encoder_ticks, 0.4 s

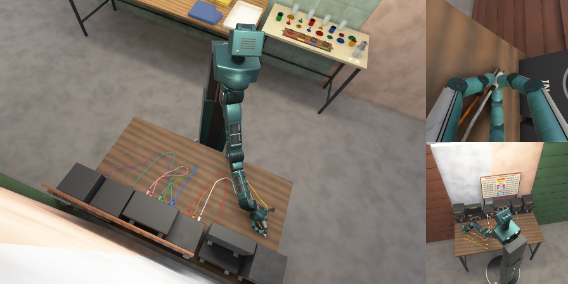R joints -11 36 46 46 -65 16, 684 219 30, 76 34 -56, 61 -68 41, 8, tips 0 -13 152, 8 5 150, -12 7 152. Torso joints 665. Base. Camera 807 -231 1374, -46 12 -88, 6 99 11
1922,2453,2568,2566,1307,2229,8,0,-13,152,8,5,150,-12,7,152,665,0,0,2048

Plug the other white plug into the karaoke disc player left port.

1922,2437,2661,2544,1253,2288,0,0,-8,150,4,2,148,-5,2,148,665,0,0,2048
